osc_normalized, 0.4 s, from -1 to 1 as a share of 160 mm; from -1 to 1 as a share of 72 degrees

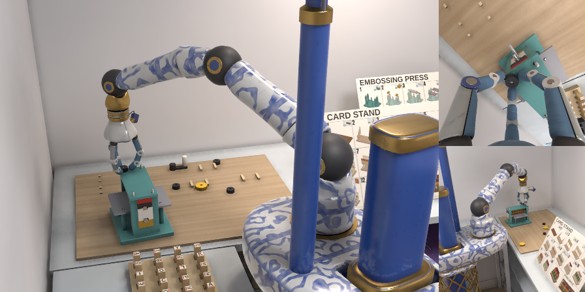R 582 311 162, 0 0 -100, -98 -20 0, 29, tips 0 -23 147, 19 11 146, -19 11 147. Base. Camera -883 789 935, 80 -43 -43, -48 -88 -1

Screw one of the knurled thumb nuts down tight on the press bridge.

[-0.012, -0.001, -0.008, 0.001, 0.003, 0.367, 0.60, 0.000, 0.000, 0.000, 0.000, 0.000, 0.000, 0.000, 0.000, 0.000, 0.000, 0.000, 0.000]
